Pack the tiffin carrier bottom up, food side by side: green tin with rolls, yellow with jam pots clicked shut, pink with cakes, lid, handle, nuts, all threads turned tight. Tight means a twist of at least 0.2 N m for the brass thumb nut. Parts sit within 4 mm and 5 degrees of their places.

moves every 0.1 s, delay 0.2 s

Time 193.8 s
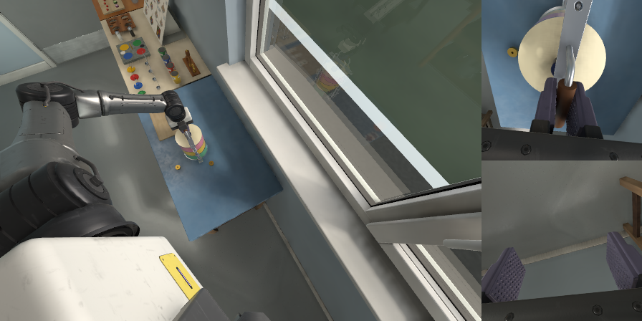C569 R438711138500600500468500595093e507635109 L436693363499600503590500543015e381600324 E546569

hold
hold
L500499501
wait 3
L499505500
L499510500
L500509500
L500505501500500500515
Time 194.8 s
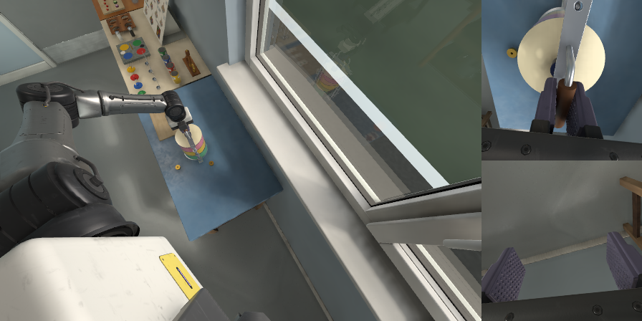C569 R438711138500600500468500595093e507635109 L436694363499600503590500543015e381601323 E546569

hold
hold
hold
hold
L500500499
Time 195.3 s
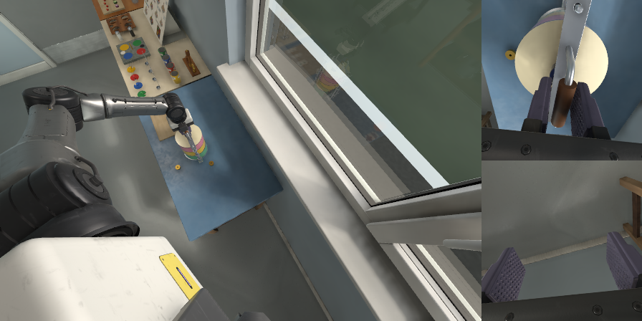C569 R438711138500600500468500595093e507635109 L436696363499600503590500543030e382603323 E546569

hold
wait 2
Le499505496
Le498512491
Le497516487
Le497519485
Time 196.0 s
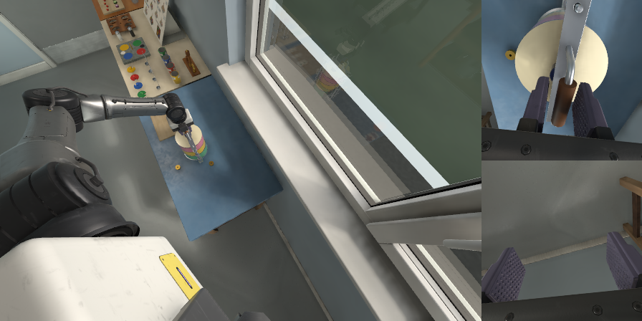C569 R438711138500600500468500595093e507635109 L436696363499600503590500543030e382603323 E546569

L501500500e498521484
Le500522483
Le501523482
Le502521483
hold
